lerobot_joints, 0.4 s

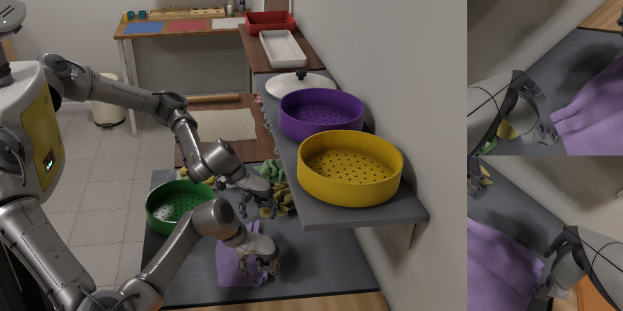R joints 38 48 -56 112 23 -74 69, 642 -209 42, 0 0 -100, 100 -2 0, 37, tips 12 13 134, 16 86 136, 7 47 80, -11 44 71. L joints 56 29 -73 99 25 -76 78, 667 11 42, 0 0 -100, -99 11 0, 44, tips 12 -9 134, 16 -91 135, 7 -47 80, -11 -44 71. Torso joints 734. Base. Camera 524 -1027 919, 6 84 -54, 100 -9 -3
{"right_j1.pos": 38.0, "right_j2.pos": 48.3, "right_j3.pos": -56.4, "right_j4.pos": 112.0, "right_j5.pos": 23.3, "right_j6.pos": -74.1, "right_j7.pos": 69.3, "right_grip.pos": 36, "right_thumb_x.pos": 12.5, "right_thumb_y.pos": 13.3, "right_thumb_z.pos": 133.8, "right_index_x.pos": 16.4, "right_index_y.pos": 86.2, "right_index_z.pos": 135.6, "right_middle_x.pos": 6.9, "right_middle_y.pos": 46.7, "right_middle_z.pos": 79.7, "right_ring_x.pos": -10.8, "right_ring_y.pos": 43.5, "right_ring_z.pos": 71.0, "left_j1.pos": 56.0, "left_j2.pos": 29.4, "left_j3.pos": -72.8, "left_j4.pos": 98.7, "left_j5.pos": 24.9, "left_j6.pos": -75.5, "left_j7.pos": 78.2, "left_grip.pos": 42, "left_thumb_x.pos": 11.8, "left_thumb_y.pos": -9.1, "left_thumb_z.pos": 134.1, "left_index_x.pos": 16.1, "left_index_y.pos": -91.2, "left_index_z.pos": 135.4, "left_middle_x.pos": 6.7, "left_middle_y.pos": -47.1, "left_middle_z.pos": 79.7, "left_ring_x.pos": -11.0, "left_ring_y.pos": -43.5, "left_ring_z.pos": 70.9, "t1.pos": 734.2, "forward.pos": 0.0, "left.pos": 0.0, "turn_left.pos": 0.0}

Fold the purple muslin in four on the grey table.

{"right_j1.pos": 38.0, "right_j2.pos": 49.7, "right_j3.pos": -56.0, "right_j4.pos": 113.4, "right_j5.pos": 24.6, "right_j6.pos": -73.3, "right_j7.pos": 67.8, "right_grip.pos": 31, "right_thumb_x.pos": 13.5, "right_thumb_y.pos": 16.3, "right_thumb_z.pos": 133.8, "right_index_x.pos": 16.4, "right_index_y.pos": 82.3, "right_index_z.pos": 135.6, "right_middle_x.pos": 6.1, "right_middle_y.pos": 46.7, "right_middle_z.pos": 80.2, "right_ring_x.pos": -10.3, "right_ring_y.pos": 43.5, "right_ring_z.pos": 71.2, "left_j1.pos": 55.8, "left_j2.pos": 30.2, "left_j3.pos": -72.4, "left_j4.pos": 100.6, "left_j5.pos": 25.0, "left_j6.pos": -77.1, "left_j7.pos": 78.7, "left_grip.pos": 33, "left_thumb_x.pos": 12.9, "left_thumb_y.pos": -16.8, "left_thumb_z.pos": 134.1, "left_index_x.pos": 16.1, "left_index_y.pos": -84.4, "left_index_z.pos": 135.4, "left_middle_x.pos": 6.7, "left_middle_y.pos": -47.1, "left_middle_z.pos": 81.2, "left_ring_x.pos": -11.0, "left_ring_y.pos": -43.8, "left_ring_z.pos": 71.3, "t1.pos": 734.2, "forward.pos": -0.2, "left.pos": 0.0, "turn_left.pos": 0.0}
